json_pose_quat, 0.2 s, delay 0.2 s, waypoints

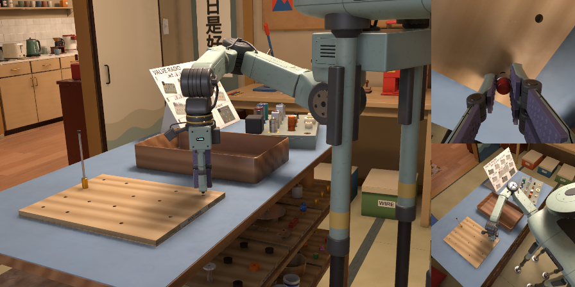R 362 338 48, 0 0 -100, 80 -60 0, 16. Base. Camera -557 1004 439, 77 -59 -25, -62 -78 -4
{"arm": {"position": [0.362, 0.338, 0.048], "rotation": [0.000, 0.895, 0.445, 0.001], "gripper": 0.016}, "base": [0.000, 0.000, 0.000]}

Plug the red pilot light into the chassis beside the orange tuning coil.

{"arm": {"position": [0.416, 0.256, 0.110], "rotation": [0.001, 0.895, 0.445, 0.001], "gripper": 0.000}}
